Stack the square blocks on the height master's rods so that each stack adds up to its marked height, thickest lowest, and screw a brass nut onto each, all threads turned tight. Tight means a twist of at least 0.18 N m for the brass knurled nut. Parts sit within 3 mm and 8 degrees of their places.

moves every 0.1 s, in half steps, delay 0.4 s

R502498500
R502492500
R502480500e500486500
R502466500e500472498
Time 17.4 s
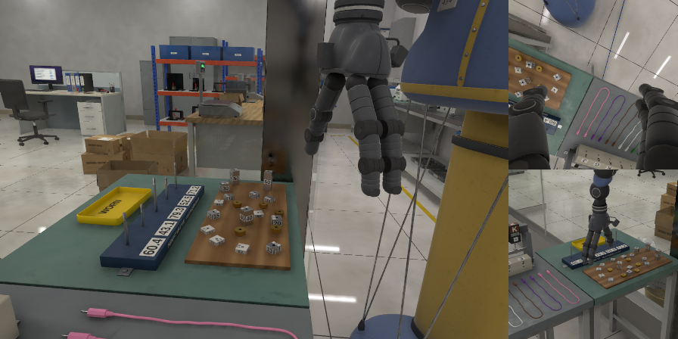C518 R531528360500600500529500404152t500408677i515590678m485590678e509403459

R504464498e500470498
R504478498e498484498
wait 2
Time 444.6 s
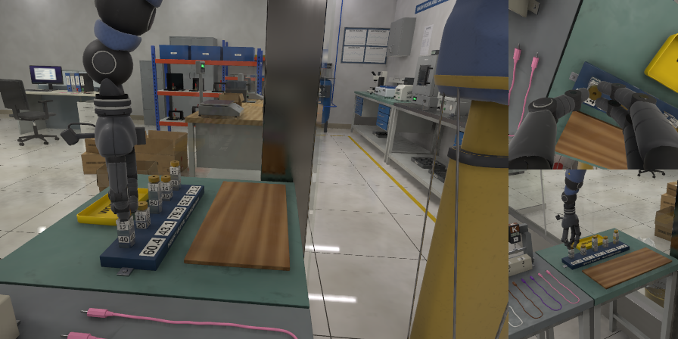C518 R437564391501600500479501598011t500482676i515517678m485515678e500382381

R498496506500606500500
R497496508500606502500
R499496508502606500500
R499496508500606500500
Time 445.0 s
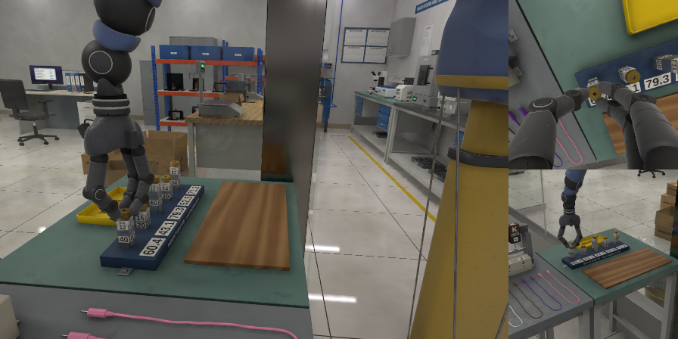C518 R437564390501600500555500584011t500482676i515517678m485515678e499381390

R499498510500606500500
R501498510500606500500
R503496510502606500500
R503496510502606500500
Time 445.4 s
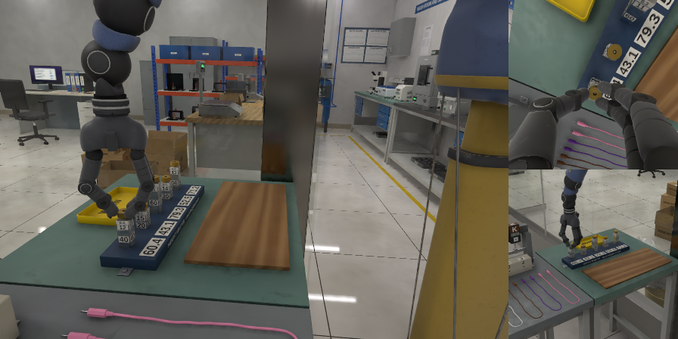C518 R436564391500600500598500520011t500482676i515517678m485515678e498381399

R505498508500606500500
R505498508500606500500i500489496m500489496
R505496508500606500500
R505496508500606500500
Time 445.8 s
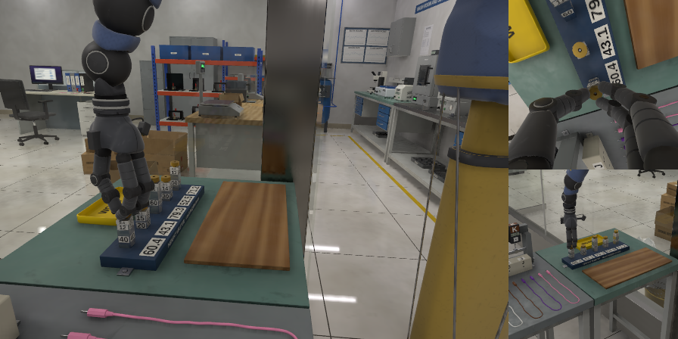C518 R436564391500600500577500436011t500483676i515517678m485516678e498382411

R505498506500606498500
R505498506500606498500e494536542
R505496506500606500500
R505496506502596500500
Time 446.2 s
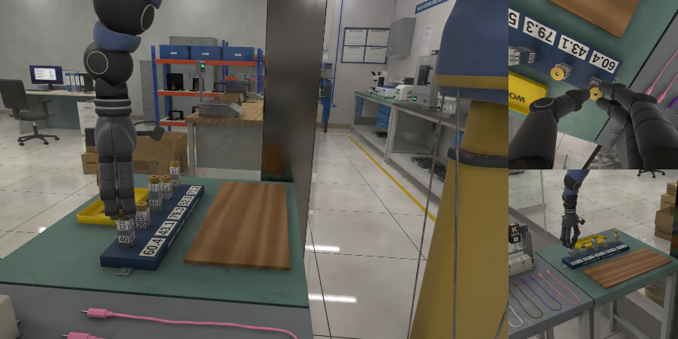C518 R436564392500600499518500402011t500483676i515518678m485516678e498384418

R503498506502580500500
R503498506500556500500
R503496506500526500500
hold
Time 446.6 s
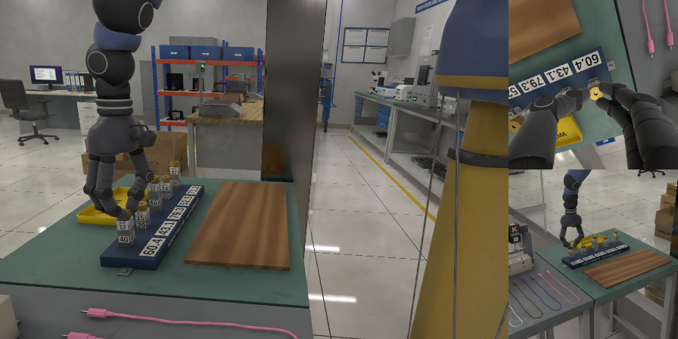C518 R437564392500600499443499418011t500484676i515518678m485516678e498388429

hold
Rt500508497i500491497m500492497
Rt500503499i500497499m500497499
Rt500499500i500501500m500501500
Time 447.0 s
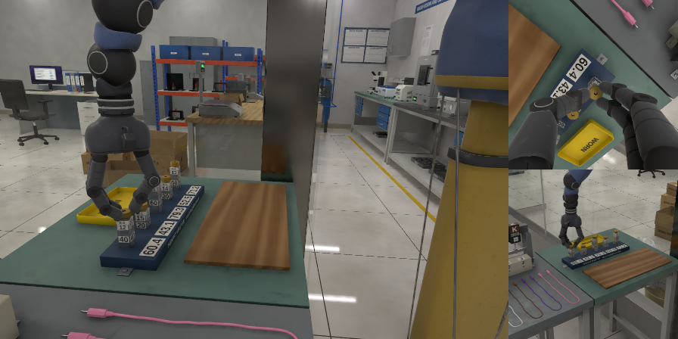C518 R438564391500600499414499449011t500484676i515518678m485516678e498391435

Rt500498500i500502500m500502500
Rt500496500i500502500m500503500
Rt500495500i500503500m500504500
Rt500494500i500504499m500506499
Rm500505500
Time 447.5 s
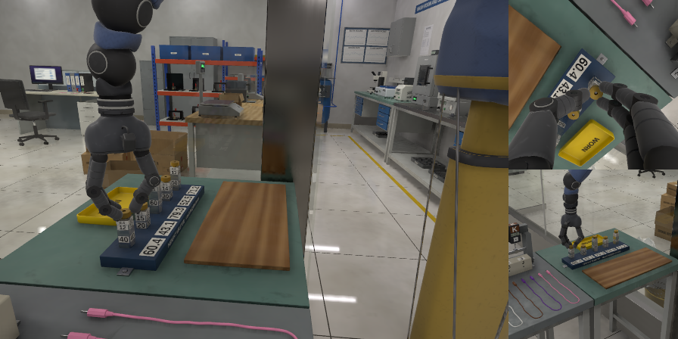C518 R438564391500600499414500449013t500483676i515520678m485517679e498391435

Rt500497500i500502499m500503500
hold
R502498500500496500500
R502498500500472500500i500499500
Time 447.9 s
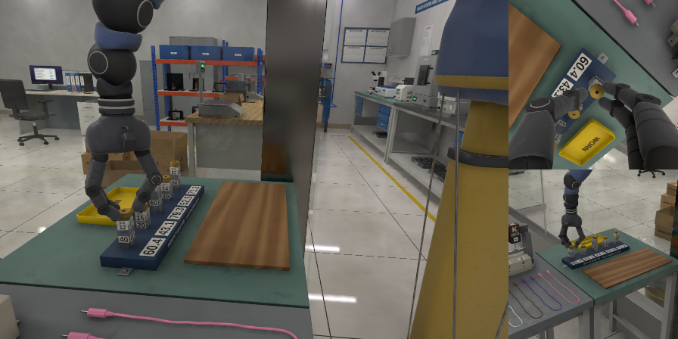C518 R438564392500600500414500449023t500478676i515525679m485521678e498391435

R500498500500444500500
R500496500502420500500i500498500
R500496500502402500500i500498500
R500496500500396500500
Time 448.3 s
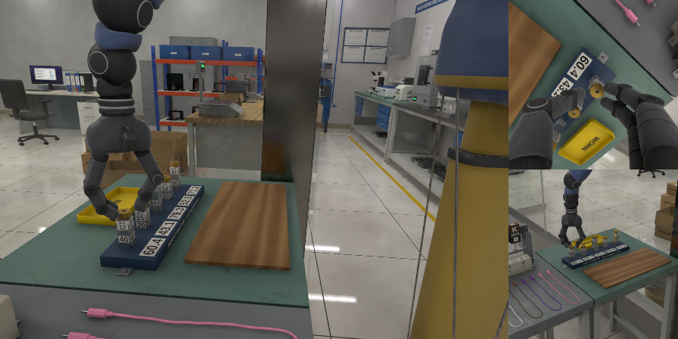C518 R437564392500600500415500448028t500475676i515527678m485524678e498391434

R500498500500394500500i500497500
R500498500500394502500i500499500
R500498500500394502500i500499500
R498496500500396500500
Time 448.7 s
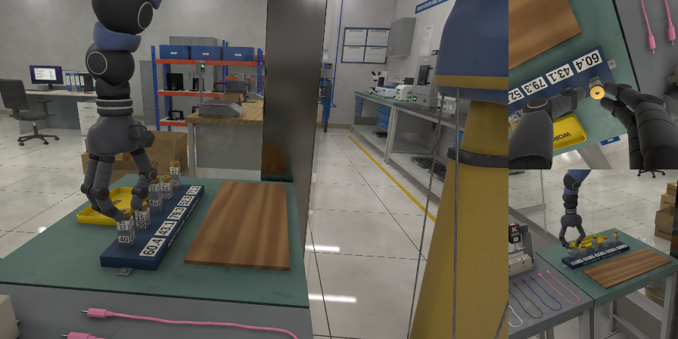C518 R437564392500600500455501411028t500475676i515526678m485524678e498387426

R498496498500396500500
R500496498500394500500
R502496498500394500500
R502496498500394500500e495514459
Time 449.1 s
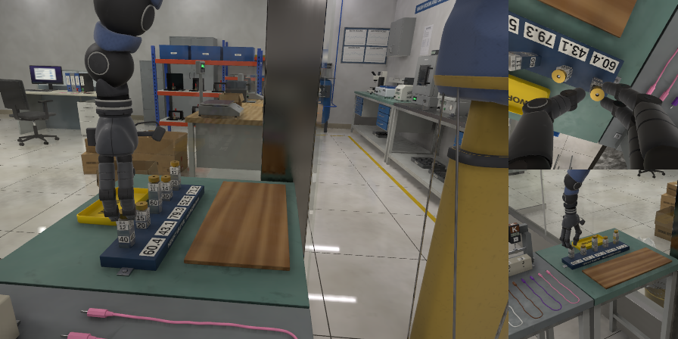C518 R436564393500600500533500405027t500475676i515524678m485524678e498383416

R502498498500394500500
R502498498500394502500
R502498496500394502500
R502496496500394500500
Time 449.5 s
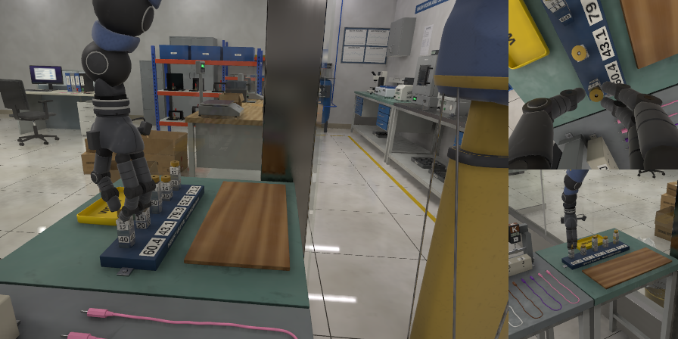C518 R436564392500600500590500457027t500475676i515524678m485524678e498382406

R504496498500396500500
R504496500500396500500
R504496500500394500500
R504496500500394500500
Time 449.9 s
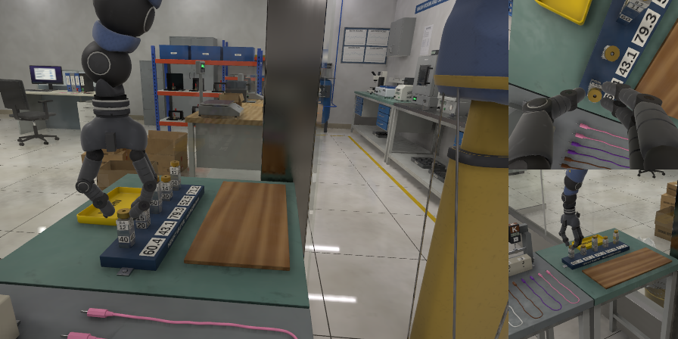C518 R436564391500600500594500534027t500475676i515524678m485524678e498381397

R506496501498394500500
R506496502500394500500
R504496502500394500500
R504496504500394500500
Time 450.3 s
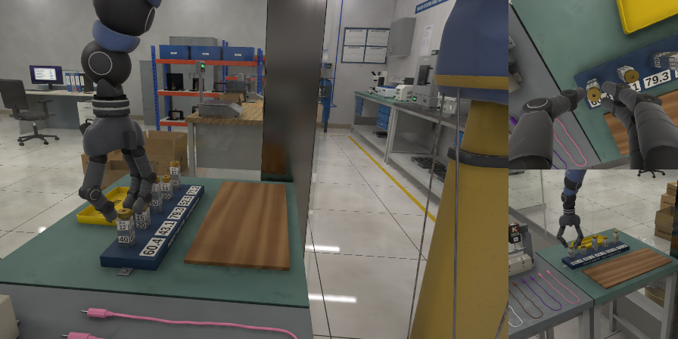C518 R436564391500600501542499591027t500475676i515524678m485524678e499381388

R504498504500394500500
R504498504500396500500
R504496504498408500500
R504496502498426500500t500502500i500498500m500497500
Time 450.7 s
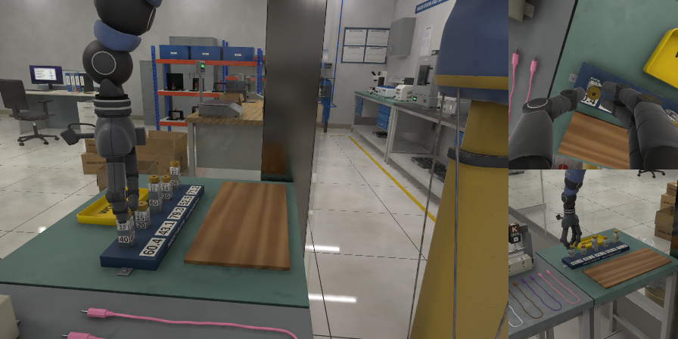C518 R437564391500600500465500594027t500475676i515524678m485524678e501383379

R504498504500454500500t500504500i500495500m500494500
hold
Rt500504500i500495500m500494499
Rt500504500i500495500m500494499
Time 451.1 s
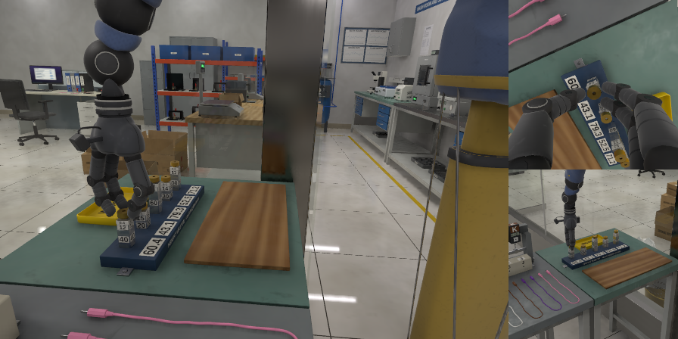C518 R437564391500600500410500544027t500475676i515524678m485524678e502385370

Rt500504500i500499500m500495500
R502496500t500499500m500496500
Ri500501499m500499500
Rt500505498i500495498m500498498
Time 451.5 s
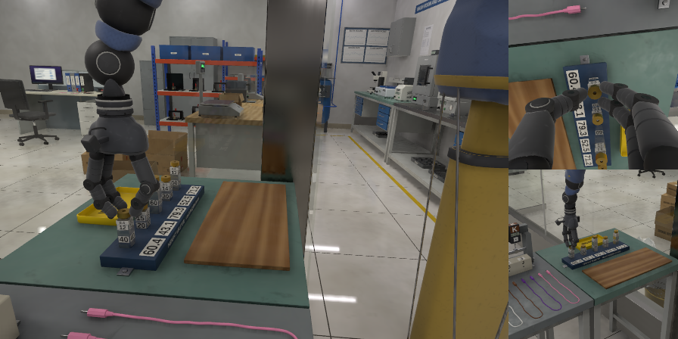C518 R437564392500600500403500525018t500479676i515520678m485519678e502386368

Rt500510497i500492498m500494498
hold
R502496502500522500500t500509497i500492498m500493498
R502496502500550500500
R500498500498576500500t500509497m500493497
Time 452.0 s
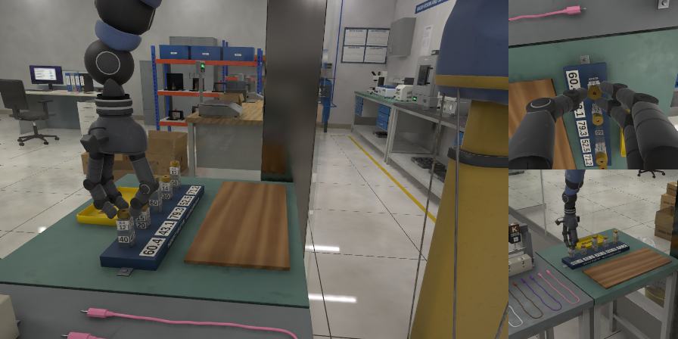C518 R437564392500600500403500525014t500480676i515519678m485515678e502386368

R500498500498594500500t500511496i500491497m500492497
R500496500500604500500t500513495i500490496m500491496
R498496500500606500500
R498498502500606500500
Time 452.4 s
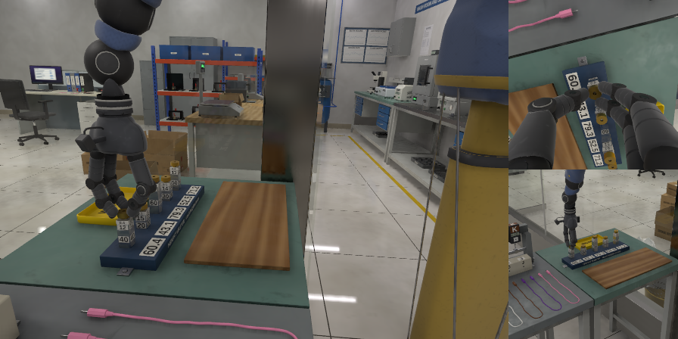C518 R437564391500600500409500542012t500481676i515517678m485514678e502385370

R496498502500606500500
R496496502502606500500
R496496504502606500500
R496498506500606502500
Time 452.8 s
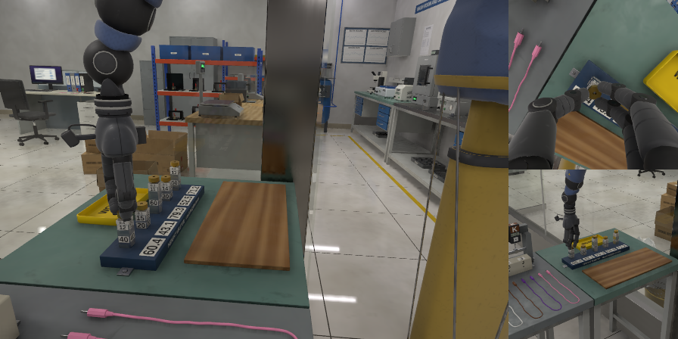C518 R437564391501600500461501592011t500481676i515517678m485513677e500383378

R496498506500606502500
R495496508500606500500e490514547
R497498508500606500500e490516547
R497498510502606500500
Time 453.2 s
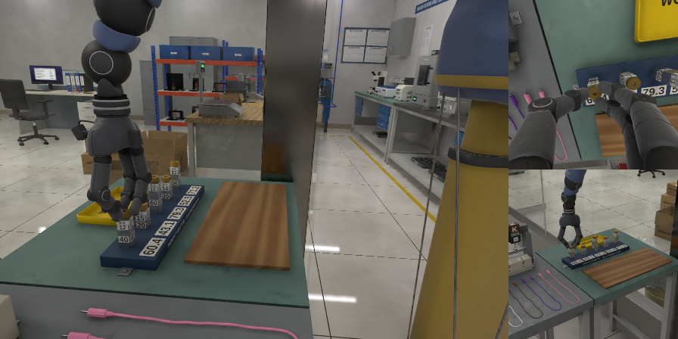C518 R437564390501600500539500592011t500482676i515517677m485514677e499382387

R499498510502606500500
R499498510500606500500
R501498512500606500500
R503498512502606500500
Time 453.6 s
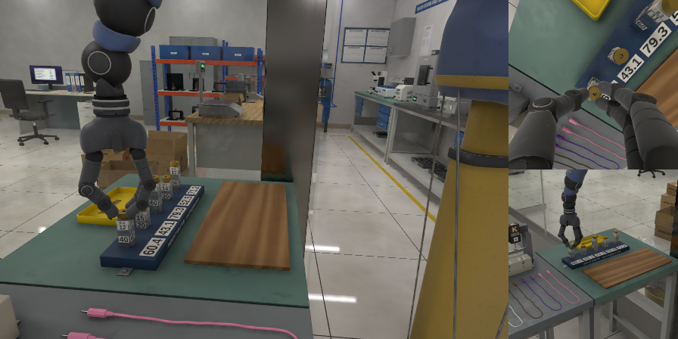C518 R436564390500600499593500537011t500482676i515517678m485514677e498381397

R503498510502606500500
R505498510500606500500
R505498510500606500500
R507498511500606498500
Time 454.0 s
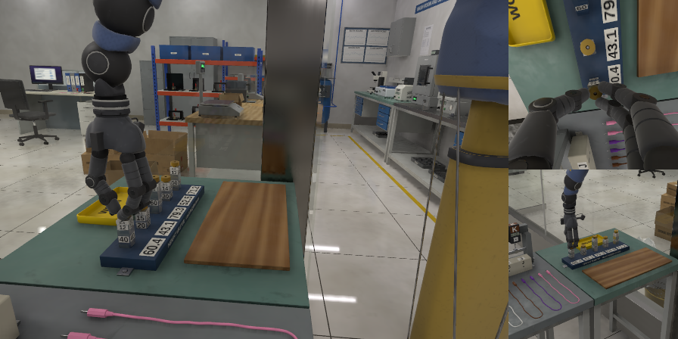C518 R436564391500600499592500460011t500483676i515518678m485515678e498382406

R507498509500606498500
R507498509500606498500
R507498509502606500500t500510496i500488496m500489496
R507498507502606500500
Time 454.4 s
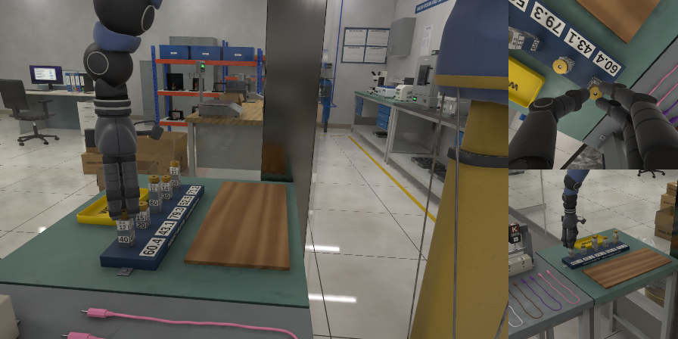C518 R436564391500600499536500407011t500483676i515518678m485515678e497383416

R505498506500596500500
R505498506500580498500
R503498506502552498500
R503498506502524500500
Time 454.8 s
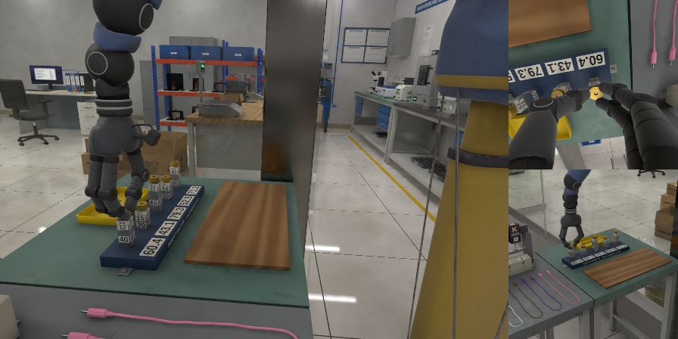C518 R437564392500600499458499409011t500484676i515519678m485515678e498387426

hold
hold
Rt500507497i500491497m500492497
Rt500502499i500497499m500498499
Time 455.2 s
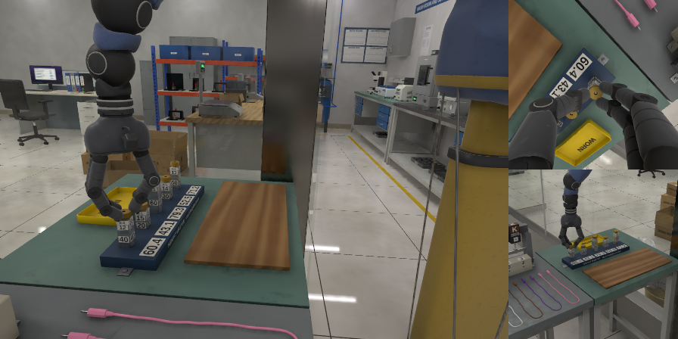C518 R437564391500600499415500447011t500483676i515519678m485515678e498390433

Rt500499500i500501500m500501500
Rt500498500i500502500m500502500
Rt500497500i500503500m500503500
Rt500495500i500503500m500505500
Rt500495500i500504499m500507500
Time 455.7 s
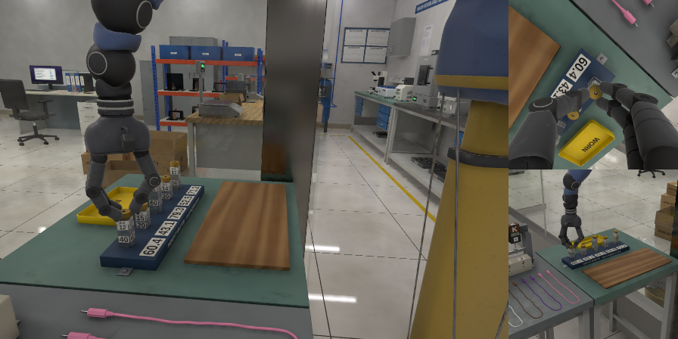C518 R437564391500600500414500450012t500483676i515520678m485516678e498391434

Rt500495500m500505500
hold
Rt500498501
R502496500500492500500
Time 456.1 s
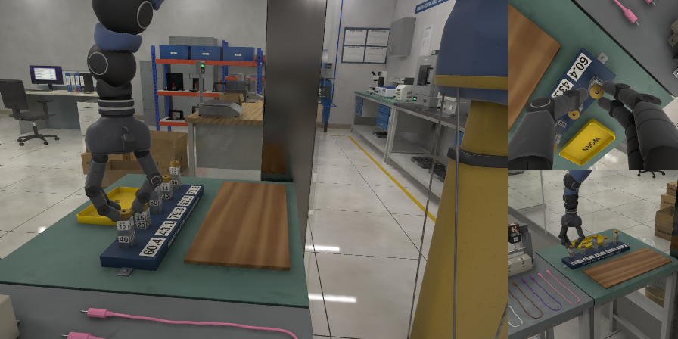C518 R438564392500600500414500449021t500479676i515524678m485520678e498391434

R500498502500468500500
R500498502500442500500i500499500
R500498502500418500500i500498501
R500498502500402500500e494498453
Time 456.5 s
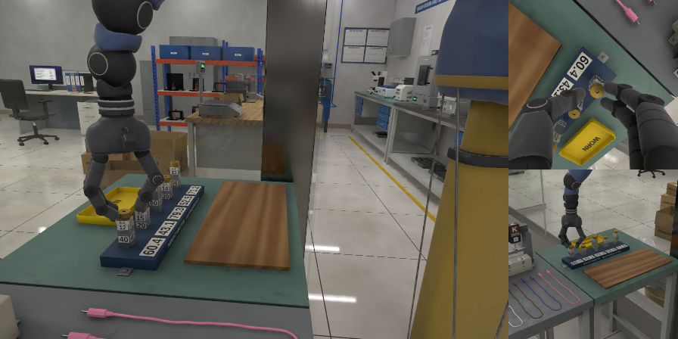C518 R437564392500600500414500449028t500475676i515527678m485524678e498390434

R498498500500396500500i500497500
R498496498500394502500i500496499
R500496498500394502500i500496499
R500498498500394500500
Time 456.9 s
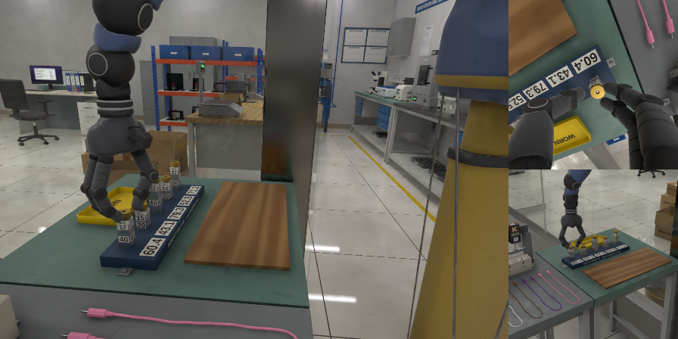C518 R437565393500600500448500414029t500474677i515527678m485524678e497388428

R500498498500394500500
R500496496500394502500i500499500
R502496498500396502500i500501500
R502496498500394500500
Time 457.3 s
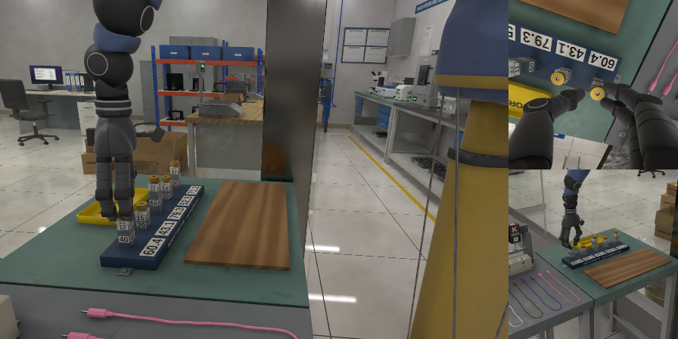C518 R436565392500600500525500403027t500474677i515524678m485524678e497384419

R502498498500394500500
R502498496500394500500
R502498496500394500500
R504496498500394502500
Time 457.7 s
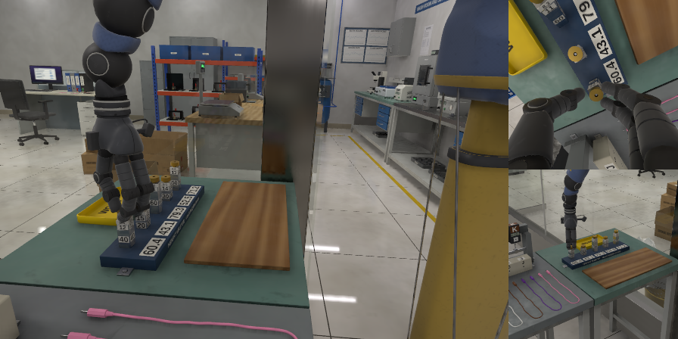C518 R436565392500600500586500449027t500474677i515523678m485524678e498382408

R504496498500394502500
R504494500500394500500e499516466
R504496500500396500500
R504496500500396500500
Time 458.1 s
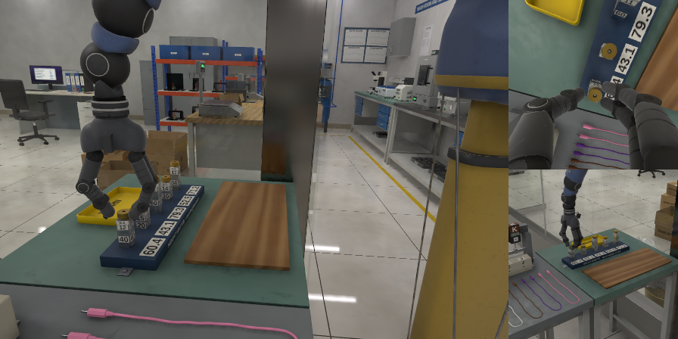C518 R436565391501600500596499526027t500474677i515524678m485524678e498382398

R506496502500394500500
R506496502500394500500
R506498502500394500500
R504498502498394500500
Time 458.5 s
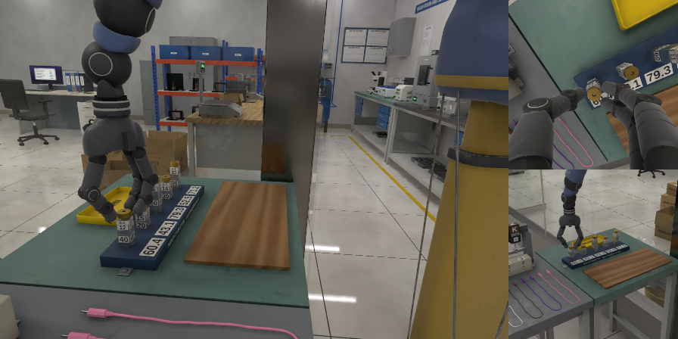C518 R437565391500600500549500587027t500474677i515524678m485524678e499381390

R504496504498394500500
R503496506500396500500
R504496504500398500500
R504498504500410500500
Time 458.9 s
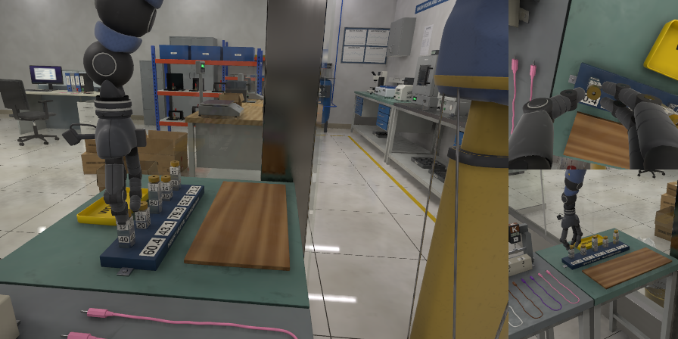C518 R437565391500600501472500596027t500474677i515524678m485524678e500383381

R502498504500426500500t500504500i500497500m500497500
R502498504500456500500t500505500i500495500m500495500
Rt500505500
R502496502498498500500t500505500i500495500m500495500
